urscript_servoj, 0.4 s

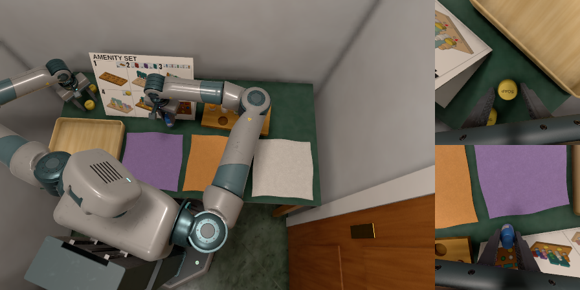R joints 88 4 -88 108 -91 92 -75, 452 101 106, 0 0 -100, 1 100 0, 31. L joints 71 87 -84 119 -97 79 -80, 424 514 24, 0 0 -100, -92 39 0, 60. Torso joints 632. Base. Camera 57 -270 1161, 32 12 -94, 35 -94 0
servoj([1.5430, 0.0702, -1.5441, 1.8912, -1.5961, 1.5989, -1.3078]) # right
rq_move(193) # right
servoj([1.2438, 1.5098, -1.4660, 2.0771, -1.6990, 1.3846, -1.3941]) # left
rq_move(135) # left
set_torso([0.632])
set_base([0.000, 0.000, 0.0000])

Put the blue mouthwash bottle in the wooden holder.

servoj([1.5544, 0.2545, -1.5227, 1.9807, -1.5739, 1.6132, -1.1477]) # right
rq_move(199) # right
set_base([0.000, 0.000, -0.0003])
